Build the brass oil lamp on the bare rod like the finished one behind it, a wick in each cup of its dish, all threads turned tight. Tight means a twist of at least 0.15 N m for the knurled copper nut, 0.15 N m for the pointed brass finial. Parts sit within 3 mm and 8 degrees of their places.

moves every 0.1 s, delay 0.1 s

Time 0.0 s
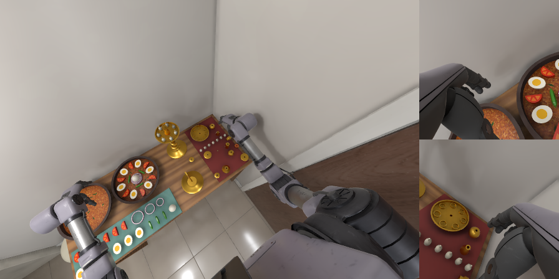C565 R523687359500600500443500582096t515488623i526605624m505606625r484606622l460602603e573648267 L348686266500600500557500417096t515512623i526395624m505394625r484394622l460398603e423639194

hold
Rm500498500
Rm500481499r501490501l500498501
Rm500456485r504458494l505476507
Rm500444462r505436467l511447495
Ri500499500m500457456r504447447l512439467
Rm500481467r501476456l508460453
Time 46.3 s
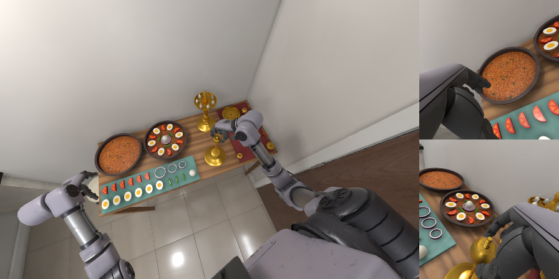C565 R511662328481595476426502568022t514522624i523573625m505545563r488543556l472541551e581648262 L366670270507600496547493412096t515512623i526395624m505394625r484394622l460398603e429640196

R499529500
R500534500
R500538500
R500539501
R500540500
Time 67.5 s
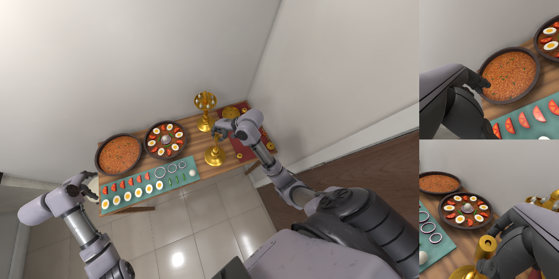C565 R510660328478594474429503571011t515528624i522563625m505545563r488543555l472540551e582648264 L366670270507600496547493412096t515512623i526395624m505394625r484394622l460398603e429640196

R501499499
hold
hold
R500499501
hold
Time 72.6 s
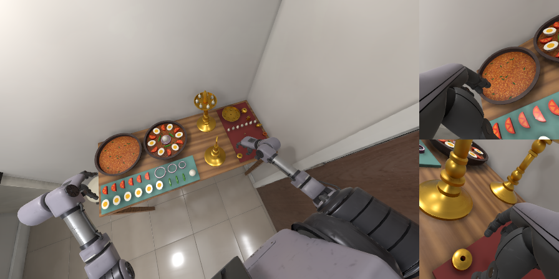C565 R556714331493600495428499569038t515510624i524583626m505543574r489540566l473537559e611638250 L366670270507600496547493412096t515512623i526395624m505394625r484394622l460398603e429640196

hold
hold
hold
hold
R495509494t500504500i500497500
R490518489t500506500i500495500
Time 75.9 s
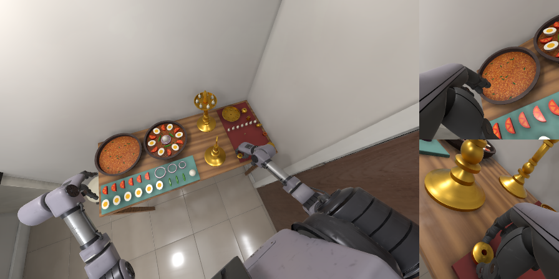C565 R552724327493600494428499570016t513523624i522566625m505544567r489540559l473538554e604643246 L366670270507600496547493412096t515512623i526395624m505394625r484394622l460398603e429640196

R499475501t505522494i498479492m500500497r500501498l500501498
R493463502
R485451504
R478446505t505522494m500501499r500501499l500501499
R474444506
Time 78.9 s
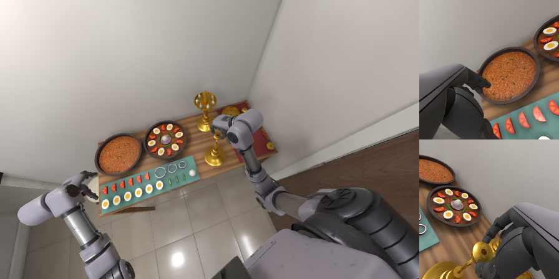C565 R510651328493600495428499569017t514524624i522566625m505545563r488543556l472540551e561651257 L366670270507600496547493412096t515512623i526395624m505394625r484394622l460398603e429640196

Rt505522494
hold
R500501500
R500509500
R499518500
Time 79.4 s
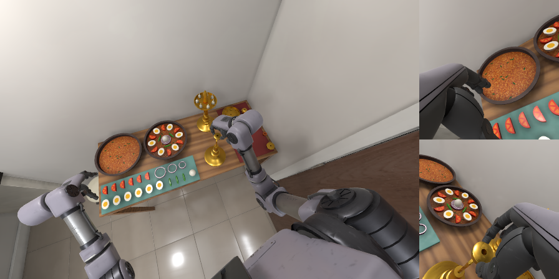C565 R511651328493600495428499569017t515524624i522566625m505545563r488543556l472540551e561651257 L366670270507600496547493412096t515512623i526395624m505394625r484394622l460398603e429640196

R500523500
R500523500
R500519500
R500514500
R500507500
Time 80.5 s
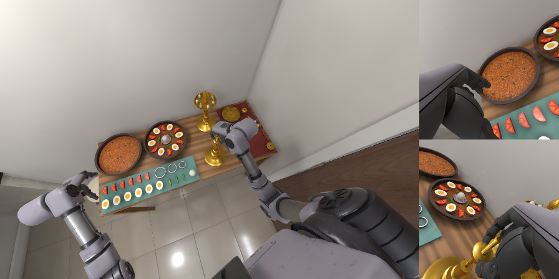C565 R510664328492600494428499569017t515524624i522566625m505545563r488543556l472540551e567652252 L366670270507600496547493412096t515512623i526395624m505394625r484394622l460398603e429640196

R503531503490500507500
R501534501495500504500
R500529500498500502500
R500520500
R500509500
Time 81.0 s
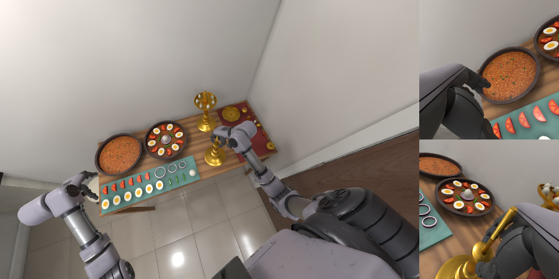C565 R510679328484597482427501569017t515523624i522566625m505545563r488543556l472540551e575651253 L366670270507600496547493412096t515512623i526395624m505394625r484394622l460398603e429640196

R500503500
hold
hold
R500500500500499500500t502512498i499489497
R500500500500498500500t500499500i500499500
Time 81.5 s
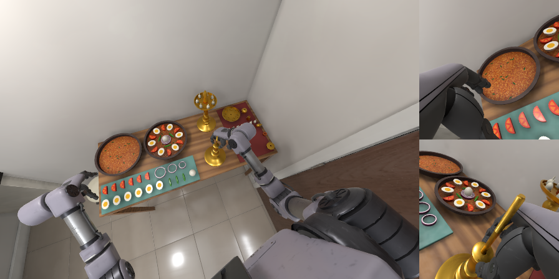C565 R510681328484597482428501569017t515523624i522566625m505545563r488543556l472540551e575651252 L366670270507600496547493412096t515512623i526395624m505394625r484394622l460398603e429640196

Ri500501500
R501500501
R505495507t501500500i500501500
R509490513t500499500
R509490513t500495500i500505500m500500501
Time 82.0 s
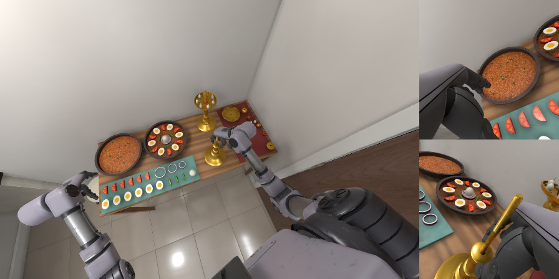C565 R511681329484597481426501568020t515521624i522568626m505545563r488543556l472540551e577651254 L366670270506600496547493412096t515512623i526395624m505394625r484394622l460398603e429640196

R506493509t500493500i501509500m500499505r500498504l500498504
R503497504t500491500i501511500m500500506r500499505l501497505
Rt500490500i501512500m500500506r500499505l501498506
Rt500490500i501511500m500500506r500499505l500499505
R500500500m500499505r500499505
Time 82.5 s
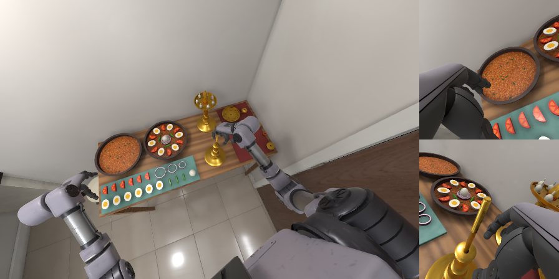C565 R514678333484597481426501568035t515512624i523580626m505544568r488542560l473538556e582649259 L366670270507600496547493412096t515512623i526395624m505394625r484394622l460398603e429640196

Rr500499504
Rm500500502l500500501 B502498500
Rr500499501 B510491500
B522481500
B533472500
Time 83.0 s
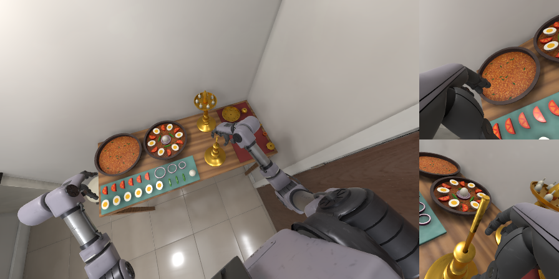C565 R517679334484597481427501568045t515505624i524587626m505544574r489541566l473538559e584650261 L368671272506600496547493412096t515512623i526395624m505394625r484394622l460398603e431641198

B538468500
B536469500
B530475500
B519484500
hold
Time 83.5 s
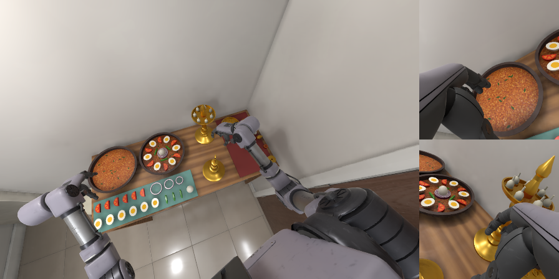C564 R516676335484597482427501568045t515505624i524587626m505544574r489540566l473538559e582648260 L367669273507600496546494411096t515512623i526395624m505394625r484394622l460398603e429639198

hold
hold
hold
hold
hold
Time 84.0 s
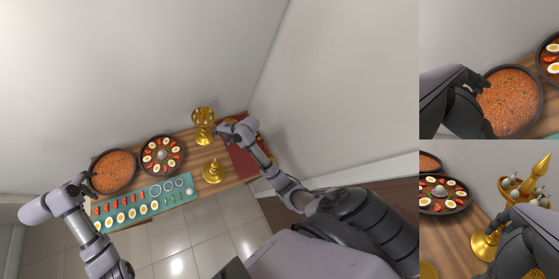C565 R518680332484597482428501569045t515505624i524587626m505544574r489540566l473538559e584651256 L368672271506600496545493411096t515512623i526395624m505394625r484394622l460398603e430642196

R509505507500504500500
R519511517500509500500
R530518527499517500500
R538523534499525501500
R541525535499531501500
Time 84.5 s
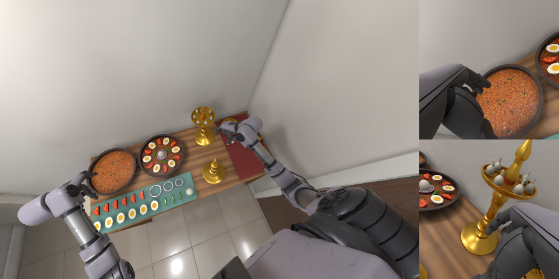C565 R525684338482597483438502578045t515505624i524587626m505544574r489540566l473538559e590649258 L368672271507600496545493411096t515512623i526395624m505394625r484394622l460398603e430642196

R542525535500536501500
R539524534500538501500
R537523532500538501500
R537523533501539501500
R537523533501538501500
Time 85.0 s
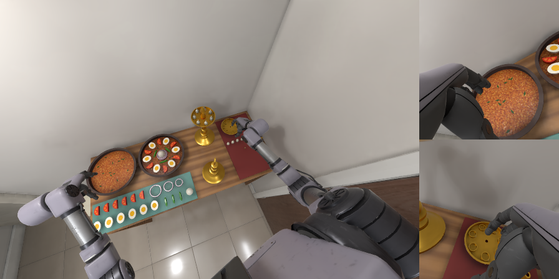C565 R547697357472596497498503600045t515505624i524587626m505544574r489540566l473538559e595647259 L368672271506600496545493411096t515512623i526395624m505394625r484394622l460398603e430642196

R538524535501537501500
R541525537501537501500
R537523534501530501500
R533521530501523500500
R523514520501514499500
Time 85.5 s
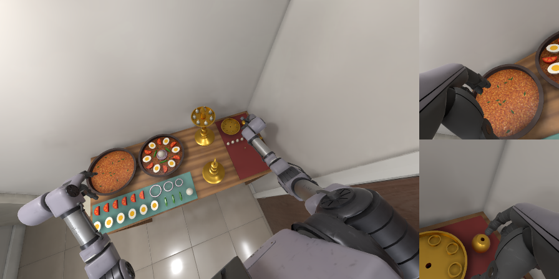C565 R570711378474595517562503579045t515505624i524587626m505544574r489540566l473538560e584646273 L368672271506600496545494411096t515512623i526395624m505394625r484394622l460398603e430642196

R513508512501507499500
R505504505500503499500
hold
R500500500
hold
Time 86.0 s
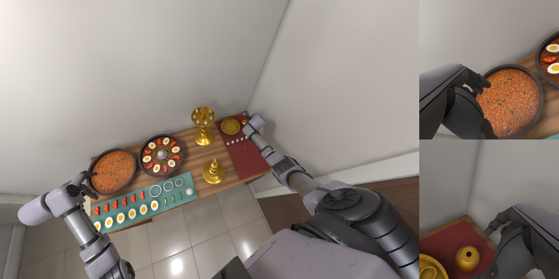C565 R575714383476595519569503572045t515505624i524587626m505544574r489540566l473538560e581644277 L368672271506600496545493411096t515512623i526395624m505394625r484394622l460398603e430642196

hold
hold
R494508504t500503500i500497500
R489515508t500504500i500495500
R488518508
R493518505t500503500i500495500
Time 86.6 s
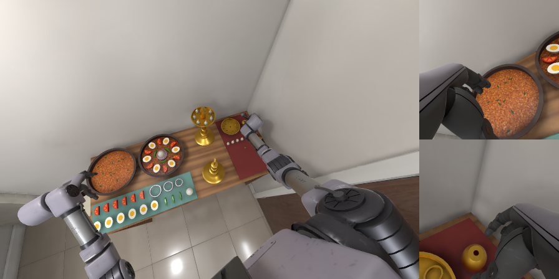C565 R573718385476595519569503572041t515508624i524584626m505544574r489540566l473538560e576644280 L368672271506600496545493411096t515512623i526395624m505394625r484394622l460398603e430642196

R497516502t500503500i500495500
R498512501t500503500i500495500
R500507500t500503500i500495500
R500502500t500503500i500495500
Rt500503500i500495500
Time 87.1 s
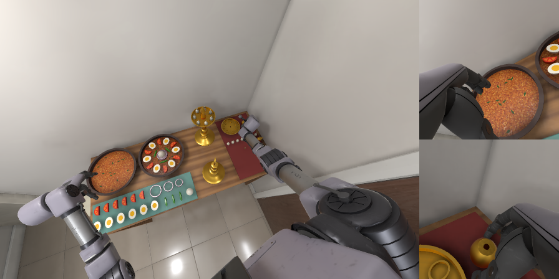C565 R571725386477595519569502572033t515512624i523576626m505544574r489540566l473538560e569641286 L368672271506600496545493411096t515512623i526395624m505394625r484394622l460398603e430642196

Rt500504500i500495500
Rt500504500i500495500
Rt500504500i500501500
Rt500504500i500501500
Rt500505500
Rt500505500i499492499
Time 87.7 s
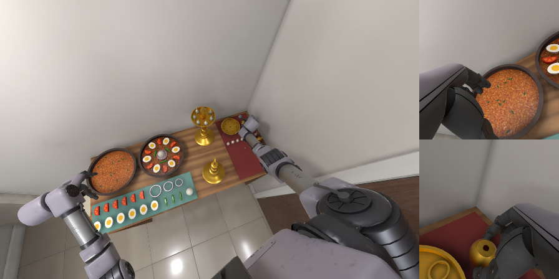C565 R571725386477595519569502572026t515517624i523574626m505544574r489540566l473538560e569641286 L368672271506600496545493411096t515512623i526395624m505394625r484394622l460398603e430642196

Rt501517497i499481495m500500497r500500498l500500498
Rt502527493i498471490r500500497
Rt503531491i498470489m500500497l500500497
R500500499t504532490i497469488m500500497r500500497
R500500498m500500497r500500497l500500498
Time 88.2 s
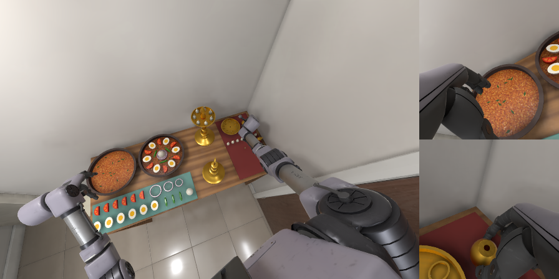C565 R571725386477595519569502572022t513520624i523571625m505544571r489540563l473538557e569641286 L368672271506600496545493411096t515512623i526395624m505394625r484394622l460398603e430642196

Rm500500497l500500498
Rt507530491m500500497r500500497l500500498
hold
Ri497468488m500500497r500501497l500501498
hold
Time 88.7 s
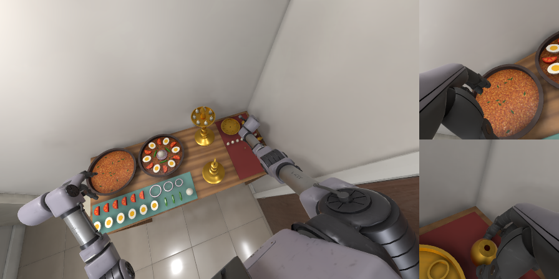C565 R571725385477595519569502572022t513521624i523571625m505544566r489540558l473538554e569641286 L368672271506600496545493411096t515512623i526395624m505394625r484394622l460398603e430642196

R500498500m500500497r500501498l500501498
R500492500
R500481500
R495470497501498500500t507531490m500501499r500502499l500501499
R486461487500494500500
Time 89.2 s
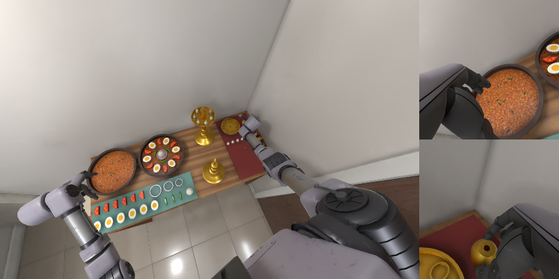C565 R571719385477595519569502572022t513521624i523571626m505544563r488541557l473539552e572642283 L368672271506600496545493411096t515512623i526395624m505394625r484394622l460398603e430642196

R476458477500490501500
R469453472500486501500
R465449469500482500500
R464449469500479500500
R464451469500476501500
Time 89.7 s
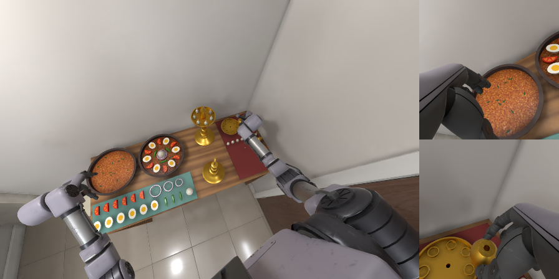C565 R556695371473595514550502587022t513521624i523571626m505545563r488543556l472540551e585648267 L368672271507600496545493411096t515512623i526395624m505394625r484394622l460398603e430642196

R465451468499473501500t508531490l500501499
R465450467499469501500
R465451467500465501500
R465453467500462501500
R467456468499461501500
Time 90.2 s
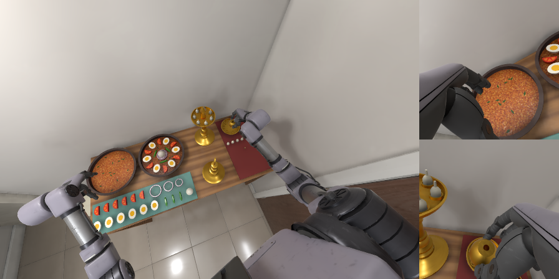C565 R535667350470595495489502599022t515520624i523571626m505545563r488543556l472541550e596646263 L368672271507600496545493411096t515512623i526395624m505394625r484394622l460398603e430642196

R469459469499460501500
R471462470500460501500
R476468474500466501500
R483476482499475501500
R490485489499485501500
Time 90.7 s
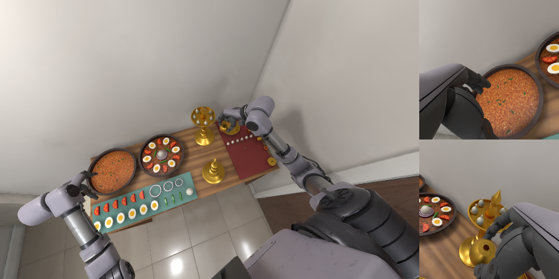C565 R522651336479595479435502576022t515520624i523571626m505545563r488543556l472541550e598641272 L368672271506600496545493411096t515512623i526395624m505394625r484394622l460398603e430642196

R496493497500493501500
R499498501
hold
hold
hold
hold
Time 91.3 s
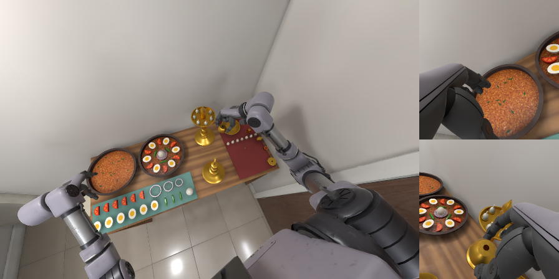C565 R520649334480595476428502569022t515520624i523571626m505545563r488543556l472541550e598640276 L368672271506600496545493411096t515512623i526395624m505394625r484394622l460398603e430642196

hold
R499499501
hold
R500499501
hold
B499501500
B492506500
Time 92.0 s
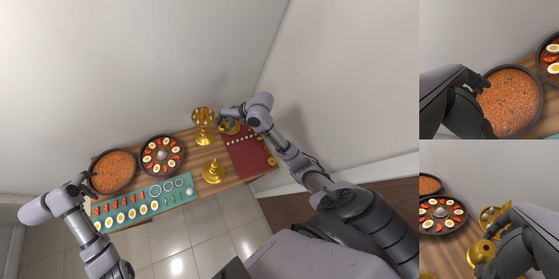C565 R520649334480595477428502569022t515520624i523571626m505545563r488543556l472541550e598640276 L368672271506600496545493411096t515512623i526395624m505394625r484394622l460398603e430642196

B481516499
B470526499
B463532499
B462532499
B467527499
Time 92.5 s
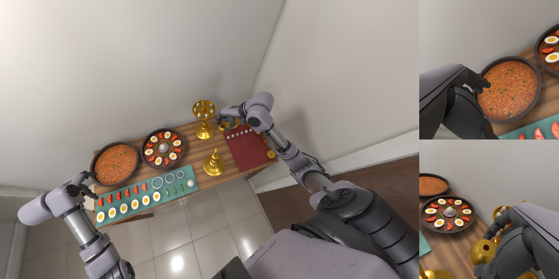C565 R517644329480595476427502568022t515520624i523571626m505545563r488543556l472541550e595635269 L365667265506600496546493411096t515512623i526395624m505394625r484394622l460398603e428637188

B476520499
B490509500
hold
hold
hold
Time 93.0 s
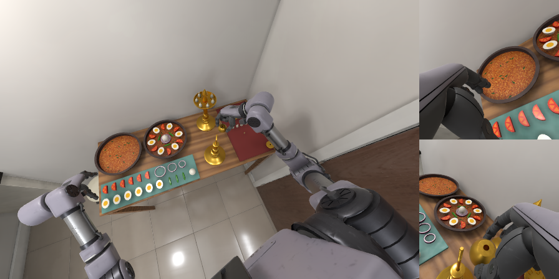C564 R516646339481595476426502567022t515520624i523571626m505545563r488543556l472541550e595637283 L366669273507600496547494412096t515512623i526395624m505394625r484394622l460398603e430639199

Rt504531490
hold
hold
R492499491
R485499483
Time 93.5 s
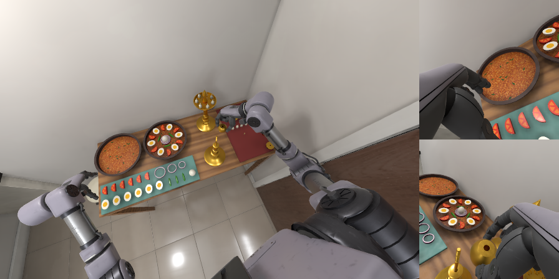C565 R517646336481595476426502568022t513521624i523571626m505545563r488543556l472541550e593639278 L366670270507600496547493412096t515512623i526395624m505394625r484394622l460398603e429640196

R482500481
R487499486t507531490
R493499493
R497501498
R500505500
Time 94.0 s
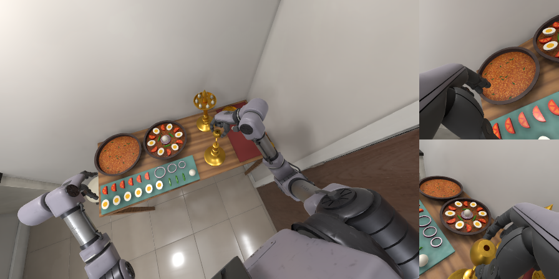C564 R510646331481595476426502567022t514520624i523571626m505545563r488543556l472541550e580645274 L366669272506600496547493412096t515512623i526395624m505394625r484394622l460398603e430639198

R500507500
R500504500
hold
hold
hold
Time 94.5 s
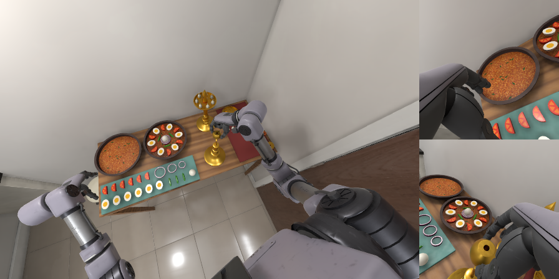C564 R510648331481595476426502567022t514520624i523571626m505545563r488543556l472541550e580646273 L366669272507600496547493412096t515512623i526395624m505394625r484394622l460398603e430639198

hold
R500508500
R500518500
R500523500
R500522500t507531490
R500518501
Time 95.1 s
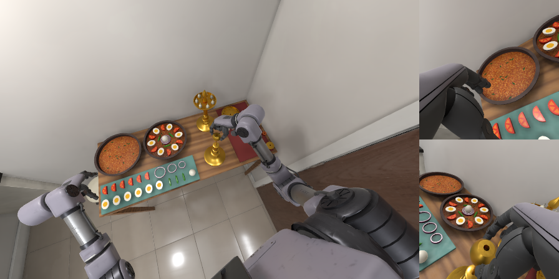C564 R510655331481595476426502567022t514520624i523571626m505545563r488543556l472541550e580647269 L366669272507600496547493412096t515512623i526395624m505394625r484394622l460398603e430639198

R500513500
R500506500
hold
hold
hold
hold
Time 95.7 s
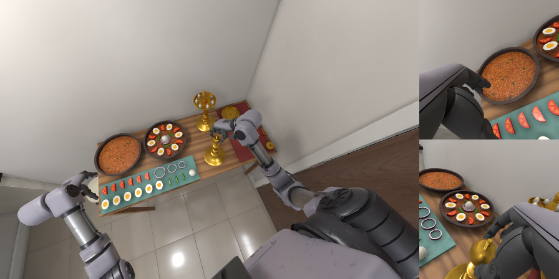C564 R510661331481595476426502567022t515520624i523571626m505545563r488543556l472541550e580648266 L366669272507600496547493412096t515512623i526395624m505394625r484394622l460398603e430639198

R500508501
R500517501
R500524500
R500527500
R500522500
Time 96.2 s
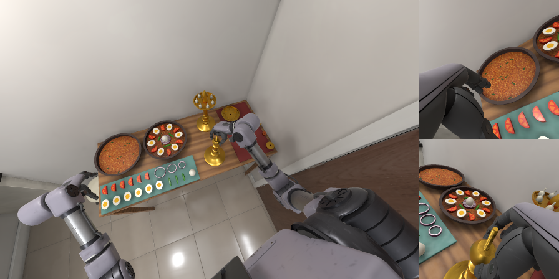C564 R510670331481595476426502567022t515520624i523571626m505545563r488543556l472541550e579649263 L366669272507600496547493412096t515512623i526395624m505394625r484394622l460398603e430639198

R500514500
hold
R500501500
hold
hold
R500500500500499500500t503516497i499483496
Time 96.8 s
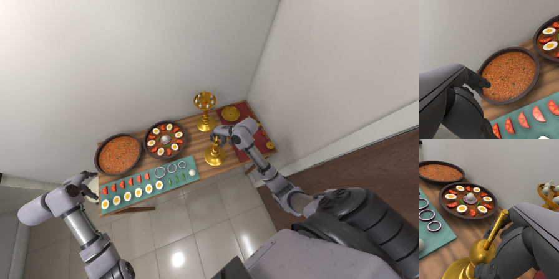C564 R510675331481595476426502567023t515520624i523571626m505545563r488543556l472541550e579650260 L366669272507600496547493412096t515512623i526395624m505394625r484394622l460398603e430639198

R500500500500498500500t499500500i500499500
Rt500499500i500501500
hold
Rt501500500i500501500
R501499501t500499500
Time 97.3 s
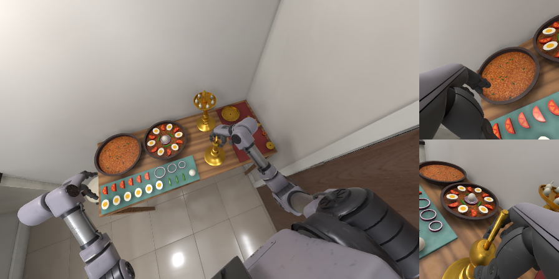C564 R510675331481595476425502566026t515518625i523573626m505545563r488543556l472541550e579649261 L366669272507600496547493412096t515512623i526395624m505394625r484394622l460398603e430639198

R506495508t500495500i500504500m500500501
R511490515t500493499i501508499m500499505r500498505l500499504
R513491514500505500500t500492500i501510500m500498507r500497506
R515497509501513500500t500492500i501510500m500498508r500498507l500499504
R525507504501523499500t500491500i501510500m500500506r500499505l500499504
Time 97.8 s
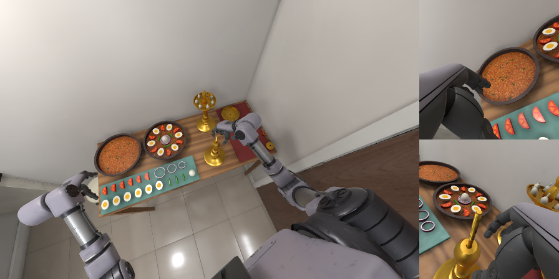C565 R515673334479595478431502573039t515509624i524584626m505543569r489540561l472540554e586647262 L366670270507600496547493412096t515512623i526395624m505394625r484394622l460398603e429640196

R537514503501532498500t500490500i501510500m500501504r500500504l500499504
R544518502501536498500i501506500m500501503l500499504
R543518501502537498500r500500502l500499503
R542519501502537497500t500499500
R540519501501537497500
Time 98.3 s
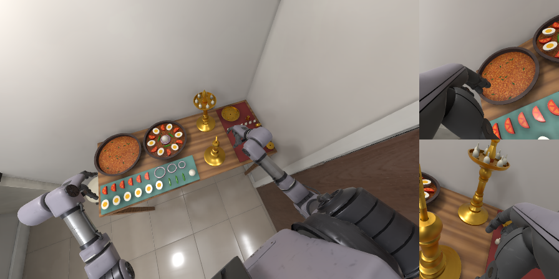C564 R537681339474596496489502599054t515499624i525592626m505544574r489540566l473538560e597645248 L366669272507600496547493412096t515512623i526395624m505394625r484394622l460398603e430639198

R539519501500537497500
R539519501500537497500
R537518501500537497500
R536518501499538497500
R533517501498537497500
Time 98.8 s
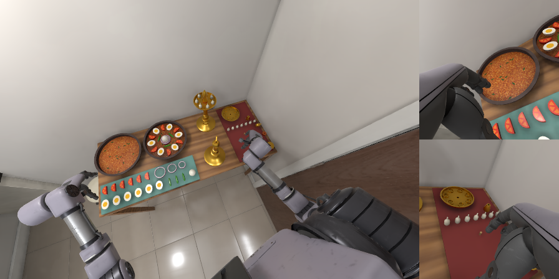C564 R556690340479597510549501587053t515500624i525592626m505544574r489540566l473538560e596646242 L366669272507600496547493412096t515512623i526395624m505394625r484394622l460398603e430639198

R533517501498537497500
R532517501498538497500
R531516502498538498500
R530516502497538498500
R530516502497537498500
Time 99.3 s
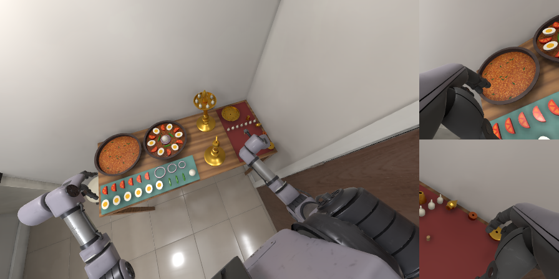C564 R576700341494598517596501528053t515500624i525592626m505544574r489540566l473538560e589648252 L366669272507600496547493412096t515512623i526395624m505394625r484394622l460398603e430639198

R529516502497537499500
R530516502497538499500
R530515502497538499500
R529515502497537500500
R530516502497536501500
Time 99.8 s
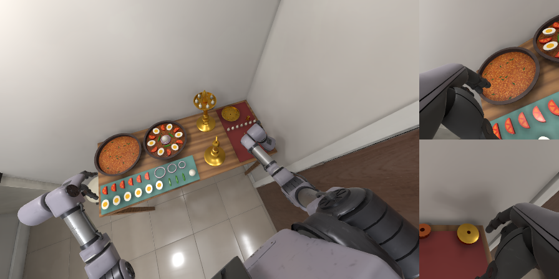C564 R592709342505599513592500460053t515500624i525592626m505544574r489540566l473538560e588645269 L366669272506600496547493412096t515512623i526395624m505394625r484394622l460398603e430639198

R528514503497533501500
R522511502498525501500
R514507501499516500500
R506504499499507500500
R502501500500502500500
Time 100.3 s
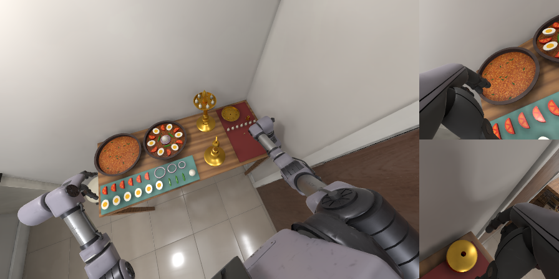C564 R602714343508599507568500427053t515500624i525592626m505544574r489540566l473538560e587641281 L366669272507600496547493412096t515512623i526395624m505394625r484394622l460398603e430639198

hold
R500500500500500500500
R501502501t500502500
R505509506t500505500i500496500
R509516511
